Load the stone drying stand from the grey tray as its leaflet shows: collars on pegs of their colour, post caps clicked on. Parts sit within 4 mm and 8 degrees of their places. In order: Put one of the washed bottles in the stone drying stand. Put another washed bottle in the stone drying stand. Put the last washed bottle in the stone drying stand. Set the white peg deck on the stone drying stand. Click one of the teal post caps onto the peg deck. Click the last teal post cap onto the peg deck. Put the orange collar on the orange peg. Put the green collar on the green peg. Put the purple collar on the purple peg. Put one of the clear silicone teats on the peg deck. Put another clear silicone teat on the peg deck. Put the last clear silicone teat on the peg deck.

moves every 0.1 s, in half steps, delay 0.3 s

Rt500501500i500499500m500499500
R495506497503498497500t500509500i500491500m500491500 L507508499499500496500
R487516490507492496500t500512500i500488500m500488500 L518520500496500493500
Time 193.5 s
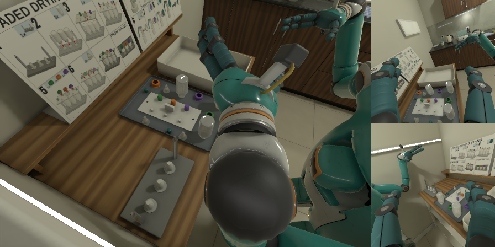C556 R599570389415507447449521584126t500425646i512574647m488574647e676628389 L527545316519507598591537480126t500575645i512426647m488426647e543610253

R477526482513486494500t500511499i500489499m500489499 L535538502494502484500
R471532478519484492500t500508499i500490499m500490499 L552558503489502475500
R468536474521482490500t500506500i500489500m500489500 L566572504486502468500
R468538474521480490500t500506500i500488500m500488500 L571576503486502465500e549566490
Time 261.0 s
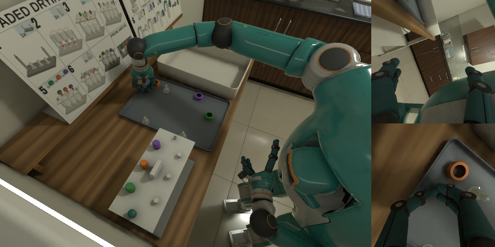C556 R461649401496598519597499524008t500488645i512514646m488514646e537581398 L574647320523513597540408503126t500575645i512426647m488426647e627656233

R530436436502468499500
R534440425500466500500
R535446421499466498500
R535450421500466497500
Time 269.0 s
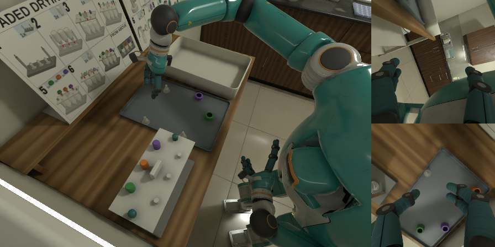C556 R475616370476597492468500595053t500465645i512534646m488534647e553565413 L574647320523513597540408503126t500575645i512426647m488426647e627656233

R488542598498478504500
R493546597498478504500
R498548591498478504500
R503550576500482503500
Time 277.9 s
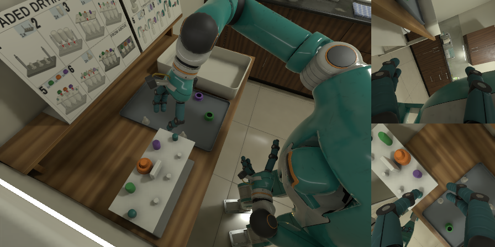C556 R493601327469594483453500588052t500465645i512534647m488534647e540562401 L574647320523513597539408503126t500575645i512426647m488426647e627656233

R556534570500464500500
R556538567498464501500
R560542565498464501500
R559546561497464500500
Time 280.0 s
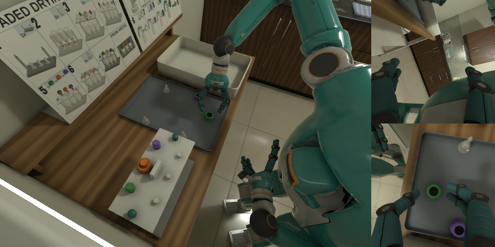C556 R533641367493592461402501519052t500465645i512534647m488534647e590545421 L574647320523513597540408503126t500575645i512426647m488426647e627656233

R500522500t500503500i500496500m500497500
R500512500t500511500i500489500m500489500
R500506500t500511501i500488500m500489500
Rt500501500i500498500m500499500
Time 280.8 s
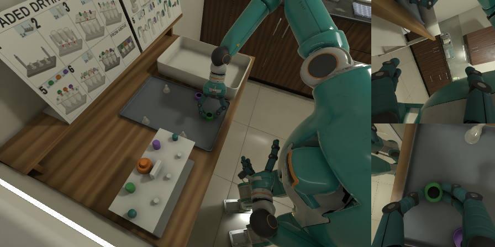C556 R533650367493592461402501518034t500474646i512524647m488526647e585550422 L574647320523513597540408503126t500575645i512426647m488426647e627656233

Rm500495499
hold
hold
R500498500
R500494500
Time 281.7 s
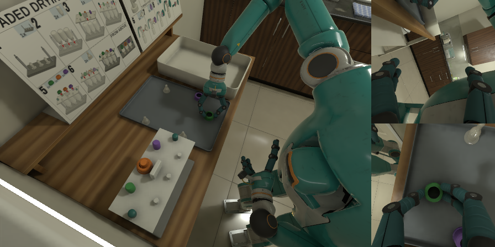C556 R533649367493592461402501518031t500475645i512522646m488525646e586550422 L574647320523513597540408503126t500575645i512426647m488426647e627656233

R476408465
R467410452500502500500
R457420439500502500500
R452428433500502500500
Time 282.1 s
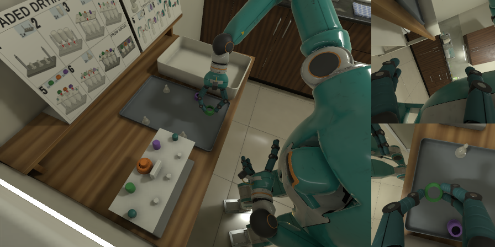C556 R531635364493592461402501519031t500475645i512522646m488525646e590544421 L574647320523513597540408503126t500575645i512426647m488426647e627656233

R448438426
R445444421500502500500e406552490
R443452420500504500500
R442454415
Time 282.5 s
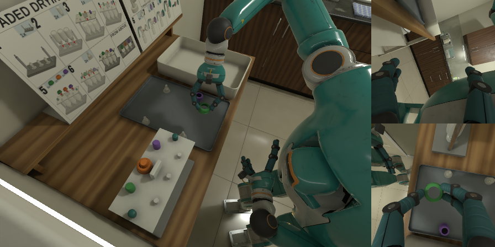C556 R522618351492592462402500521031t500475645i512522646m488525646e584548421 L574647320523513597540408503126t500575645i512426647m488426647e627656233

R442462415
R439466415498502501500
R440470412
R440474412500504500500
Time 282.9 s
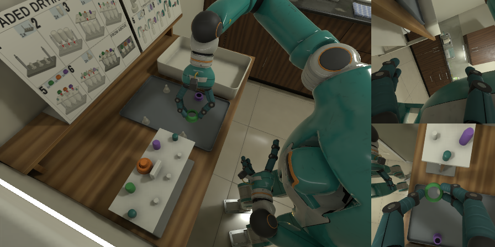C556 R510607333492592462403501522031t500475645i512522646m488525646e562559417 L574647320523513597540408503126t500575645i512426647m488426647e627656233

R440478412e422502419
R438482411498502501500
R438484411498502501500
R438490411
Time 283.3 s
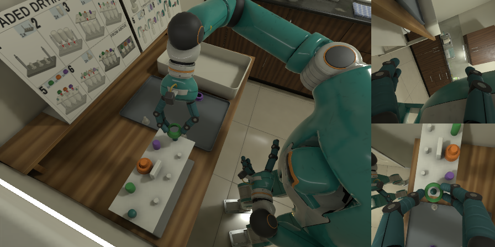C556 R496601315492592462403502524031t500475645i512522646m488525646e541564402 L574647320523513597540408503126t500575645i512426647m488426647e627656233

R438496411500502503500
R440502412500504503500
R447514424
R457522439
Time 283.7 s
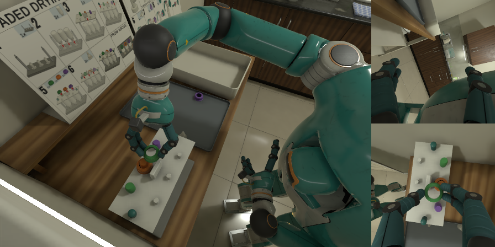C556 R483598296492592462403502525031t500475645i512522646m488525646e527564383 L574647320523513597540408503126t500575645i512426647m488426647e627656233

R475528467
R490522488
R497514500
hold
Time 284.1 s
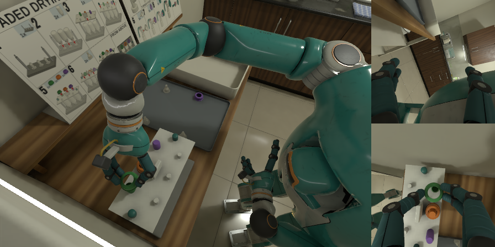C556 R473602280491592462404502527031t500475645i512522646m488525646e520565364 L574647319523513597539408503126t500575645i512426647m488426647e627656233

hold
hold
R501510502497502503500
R501518502493502504500
R501528502
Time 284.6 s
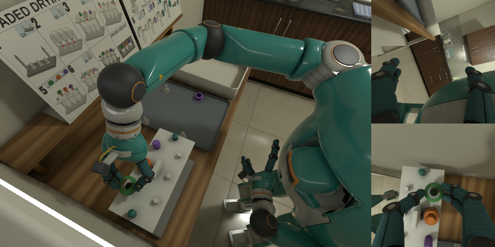C556 R472604280491592462404501527031t500475645i512522646m488525646e519567363 L574647320523513597540408503126t500575645i512426647m488426647e627656233

R500530500
R500528500
R500518500t500504499i500497499
R500512500t500501500i500499500m500498500
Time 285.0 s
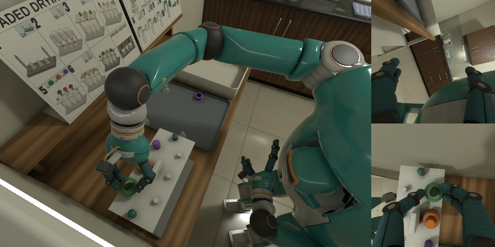C556 R472608280489590459404501528031t500475645i512522646m488525646e520569365 L574647320523513597540408503126t500575645i512426647m488426647e627656233

Rt500499500i500501500m500501500
Rt500498500i500502500m500502500
Rt500497500i500504500m500504500
Rt500496500i500505500m500505500
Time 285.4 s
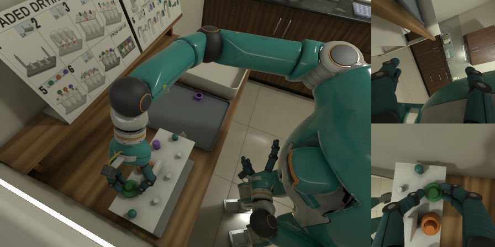C556 R472612280489590459404501528032t500475645i512522646m488525647e520572366 L574647320523513597540408503126t500575645i512426647m488426647e627656233

Rt500494500i500508500m500506500
Rt500495500m500504500
Rm500502500
hold
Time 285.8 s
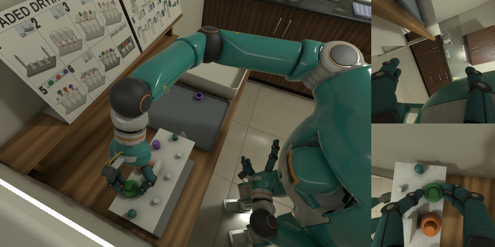C556 R472612280489590459404501528039t500472646i512526647m488529647e520572366 L574647320523513597540408503126t500575645i512426647m488426647e627656233

R500488500
R500470503t500497500i500502500m500502500
R500454528502502499500
R503448560502504499500t500498500
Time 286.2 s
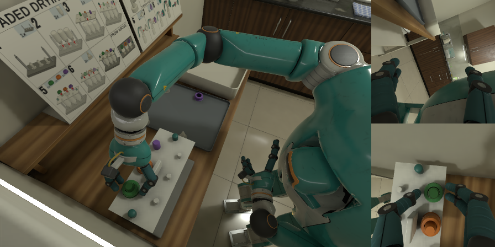C556 R472612280489590459404501528048t500467645i512532647m488532647e520572366 L574647320523513597540408503126t500575645i512426647m488426647e627656233

R509458586503506500500
R517480601504506499500
R523498606503506497500
R529506606503506497500e546492586
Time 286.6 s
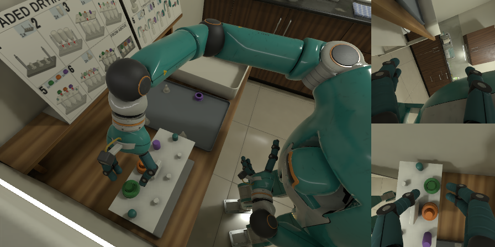C556 R473604286488591459404501529052t500465645i512534647m488534647e521568370 L574647319523513597540408503126t500575645i512426647m488426647e627656233

R532512604505506496500e552494584
R535516601505506496500e557494577
R537522600503506497500
R539524600503506497500
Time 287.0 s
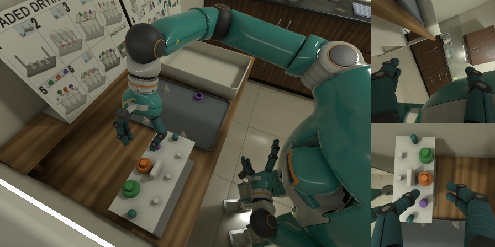C556 R477602308487592462406500534052t500465645i512534647m488534647e529566388 L574647320523513597539408503126t500575645i512426647m488426647e627656233

R541530599505504496500
R540528597503504497500
R541530596503506497500
R544532593503506497500
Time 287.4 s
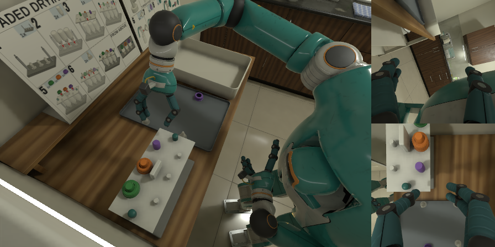C556 R485606330486593465408501538052t500465645i512534647m488534647e543565405 L574647320523513597540408503126t500575645i512426647m488426647e627656233

R545532591504506499500
R545534591504506499500
R549538590505506496500
R552540590505506496500
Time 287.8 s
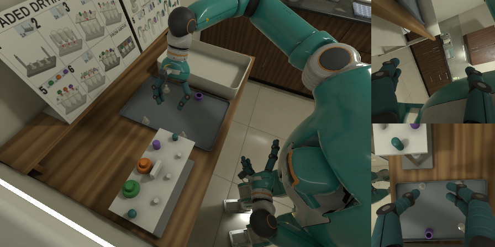C556 R494613351486594468409501542052t500465645i512534647m488534647e561561416 L574647320523513597540408503126t500575645i512426647m488426647e627656233

R552540587503506497500
R552542584503506497500
R552546581503506497500
R554550577503506497500
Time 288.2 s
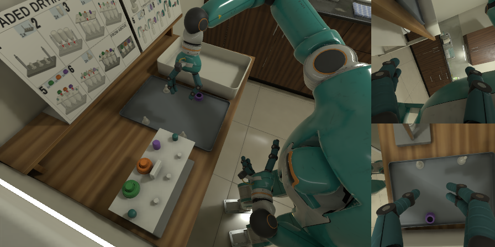C556 R505621370486595472411501546052t500465645i512534647m488534647e578553422 L574647320523513597540408503126t500575645i512426647m488426647e627656233

R553550563504506499500
R547548547e526488497
R532540528502502499500
R513530513
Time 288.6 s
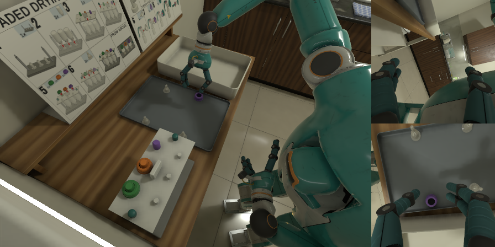C556 R516631388486596474413501550052t500465645i512534647m488534647e590544421 L574647320523513597540408503126t500575645i512426647m488426647e627656233

R503518503
R500508500
hold
hold
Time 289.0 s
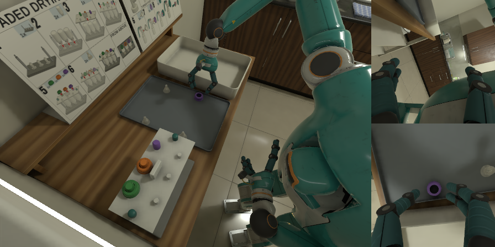C556 R523639395486596476414501551052t500465645i512534647m488534647e593543420 L574647320523513597540408503126t500575645i512426647m488426647e627656233

R500512500
R498524501
R498536501
R497538500501500502500t500501500i500499500m500499500
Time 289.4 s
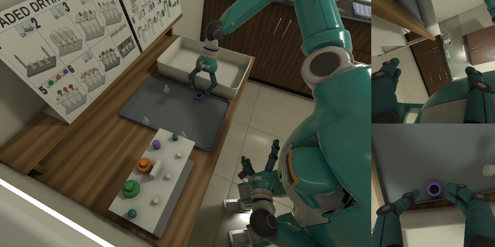C556 R523640395486596476414501551052t500465645i512534647m488534647e592543421 L574647320523513597540408503126t500575645i512426647m488426647e627656233

R500530500t500504500i500497500m500497500
R500520500t500503500
R500512500t500511500i500489500m500489500
Rt500506500i500495500m500495500
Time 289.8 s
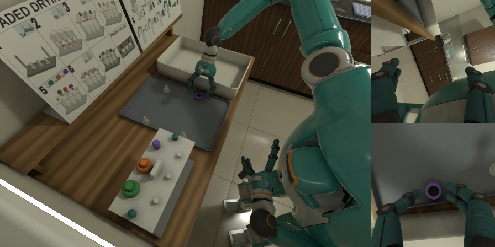C556 R523647395486596476414500551052t500465645i512534647m488534647e589546422 L574647320523513597540408503126t500575645i512426647m488426647e627656233

R500502500t500504499i500497499m500497499
Rt500503500i500497500m500497500
Rt500505500i500495500m500495500
Rt500499500m500499500
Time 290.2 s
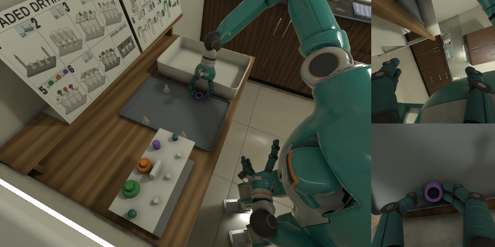C556 R523650395486596476414500552036t500473646i512526647m488526647e588548422 L574647320523513597540408503126t500575645i512426647m488426647e627656233

Rt500502500i500499500m500499500
Rt500506498i500498499m500497499
hold
Rt500505499
Rt500505499i500496499m500496499
Rm500495499
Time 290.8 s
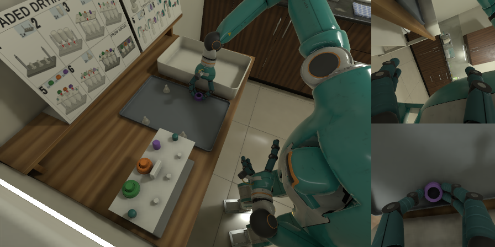C556 R523650395486596476414500552034t500474646i512525647m488525647e588548422 L574647320523513597540408503126t500575645i512426647m488426647e627656233

hold
R500498500
R500494500
R499482498t500506499
R496468493i500496499
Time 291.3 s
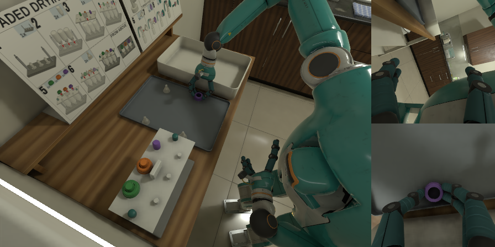C556 R523650395486596476414500552033t500475645i512525646m488525647e588548422 L574647320523513597540408503126t500575645i512426647m488426647e627656233

R487448469500496500500m500495499
R475432445500490500500t500506498
R468430428500488500500i500495499
R463434419500490500500m500494499
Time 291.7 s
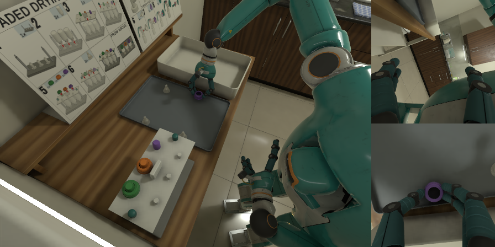C556 R522646394486596476414500552033t500475646i512525646m488525647e590546421 L574647320523513597540408503126t500575645i512426647m488426647e627656233

R462440414499490498500
R461442413499488498500
R460444411500488500500
R458448410500490500500
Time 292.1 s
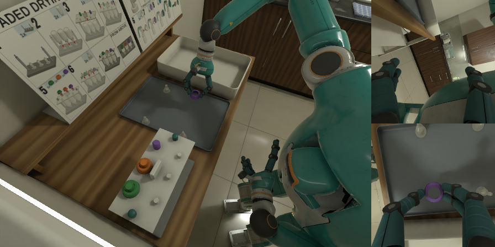C556 R516632380487596476411500545032t500475645i512524646m488525647e587547421 L574647320523513597540408503126t500575645i512426647m488426647e627656233

R459450407498490501500e415542480
R460452408498490501500e411532468
R459452407500488500500e404530457
R459456407500488500500e403526446
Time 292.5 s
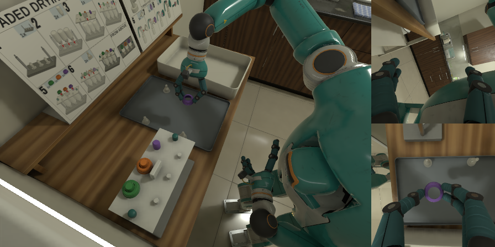C556 R508620361490596475407500538032t500475645i512524646m488525647e573556421 L574647320523513597540408503126t500575645i512426647m488426647e627656233

R457458405500488500500e408514436
R457458405500490500500e414506428
R458464403498490501500
R459474404500490500500
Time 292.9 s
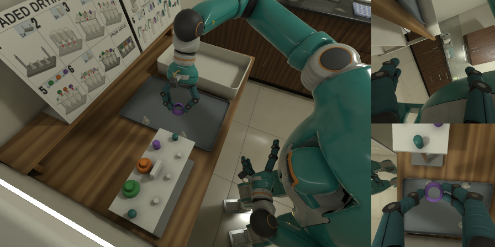C556 R499610341492596474405501530032t500475645i512524646m488525647e553563412 L574647320523513597539408503126t500575645i512426647m488426647e627656233

R462484414501492502500
R468498428500492503500
R481512459498496501500
R492518484
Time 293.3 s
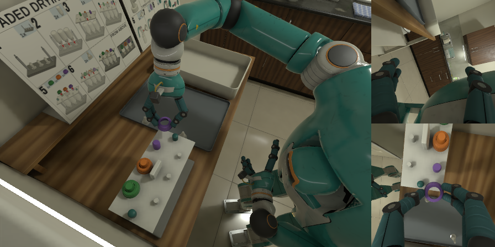C556 R490602321495596473403501522032t500475645i512524646m488525647e535564396 L574647320523513597539408503126t500575645i512426647m488426647e627655233

R499516498
hold
hold
hold
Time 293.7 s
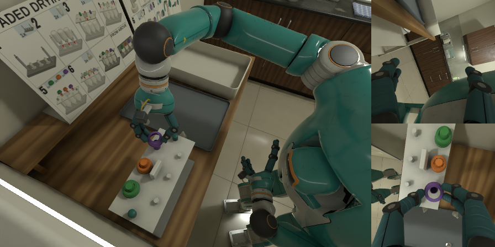C556 R485603310496596473402501519032t500475645i512524646m488525647e529565386 L574647319523513597540408503126t500575645i512426647m488426647e627655233

R502510499500500503500
R500520497498500504500
R500528500497500503500
R498530501
